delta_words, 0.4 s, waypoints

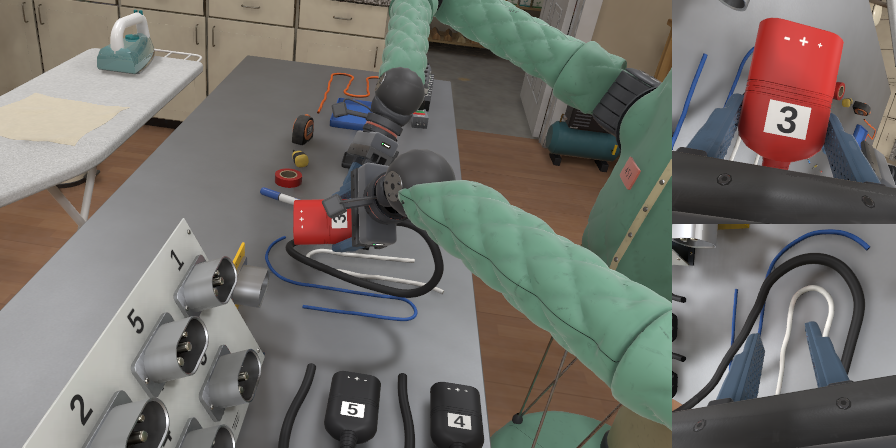R 71 521 991, -37 83 -42, -25 35 90, 38. L 52 478 824, -41 67 63, -8 -71 70, 69. Camera 652, 5 50 86, 100 -9 0

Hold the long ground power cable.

R left 17 down 30 away 24 tipaway 17 ccw 7 tipleft 8 L left 1 down 10 near 10 tipnear 25 cw 5 tipleft 6 close 10
